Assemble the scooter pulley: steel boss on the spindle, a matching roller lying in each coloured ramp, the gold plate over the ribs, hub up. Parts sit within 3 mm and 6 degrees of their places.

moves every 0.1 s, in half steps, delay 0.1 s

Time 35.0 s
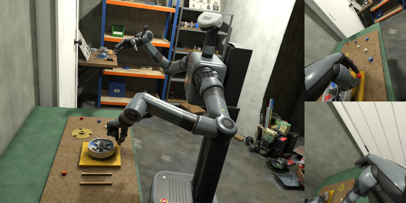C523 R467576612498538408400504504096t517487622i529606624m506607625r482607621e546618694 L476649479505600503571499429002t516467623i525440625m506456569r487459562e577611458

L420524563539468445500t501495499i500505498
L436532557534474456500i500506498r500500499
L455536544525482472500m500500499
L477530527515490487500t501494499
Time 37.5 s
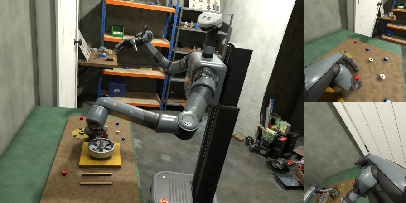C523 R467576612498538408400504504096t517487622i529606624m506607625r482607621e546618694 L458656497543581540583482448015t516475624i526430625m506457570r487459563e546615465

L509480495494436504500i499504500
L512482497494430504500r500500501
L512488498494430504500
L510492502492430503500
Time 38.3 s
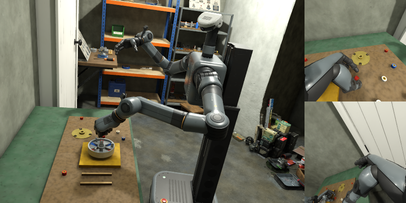C523 R467576612498538408400504503096t517487622i529606624m506607625r482607621e546618694 L460651497494587549591484539013t517474624i525433625m506457575r487460566e573608457

L507502505493434497500
L505502504494444498500
L503506503496460498500
L502506501498476499500
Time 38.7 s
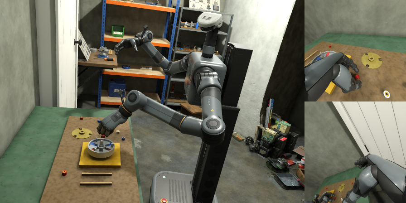C523 R467576612498538408400504504096t517487622i529606624m506607625r482607621e546618694 L461651497474589537561486578013t517474624i525433625m506457575r487460566e571615459

L500506500499488497500
L500506500
hold
L500502500500500500500
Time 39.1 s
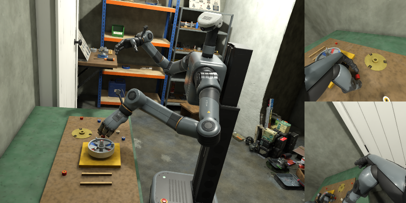C523 R467576612498538408400504504096t517487622i529606624m506607625r482607621e546618694 L461652497471590532552486585013t517474624i525433625m506457575r487460566e568618461

hold
hold
L501504498500490500500
L501510494500482500500t500497500i500505500
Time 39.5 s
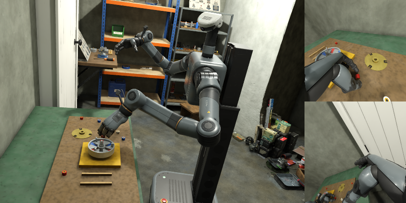C523 R467576612498538408400504504096t517487622i529606624m506607625r482607621e546618694 L461653497470590532551486585013t517474624i525433625m506457575r487460566e568618461

L501514494500482500500t500495500i499507500
L500514496500488500500t500495500i499507500
L501512498500494500500t500495500i499507499
L500506500t500495500i499507499
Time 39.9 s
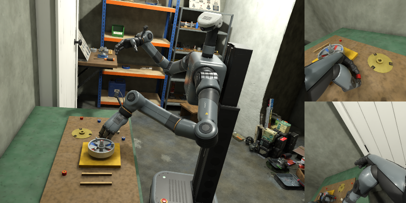C523 R467576612498538408400504504096t517487622i529606624m506607625r482607621e546618694 L461655496467590529541486590005t517470624i525440626m506457575r487460566e567621462

Lt500495500i499507500
L500502500t500498499i500503499m500500499
Lt501497498i500504497m500500497r500500498
Lt501496498i500504497r500500497
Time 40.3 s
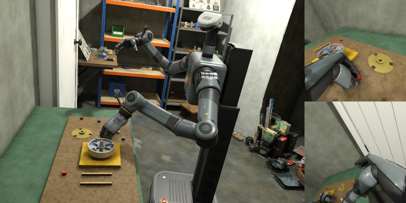C523 R467576612498538408400504504096t517487622i529606624m506607625r482607621e546618694 L461656496467590528541487590002t516468624i524443626m506457575r487460566e567621462

Lm500500497r500500497
Li500503499m500500497r500500497
L500494500
L501482498
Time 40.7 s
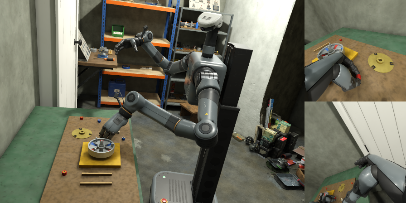C523 R467576612498538408400504504096t517487622i529606624m506607625r482607621e546618694 L461656496467590528541486590001t517468623i524443625m506456570r487460562e567621462

L500466485498510499500
L501450463495528496500
L500442439492544492500
L501440418489558491500
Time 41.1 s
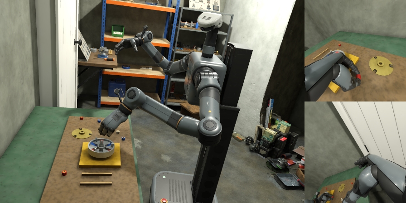C523 R467576612498538408400504504096t517487622i529606624m506607625r482607621e546618694 L461648491473591531553487584001t517468623i524443625m506457570r487460562e569617460

L502448405486564492500
L502460405487566494500
L501480422488554497500
L502502451492532499500
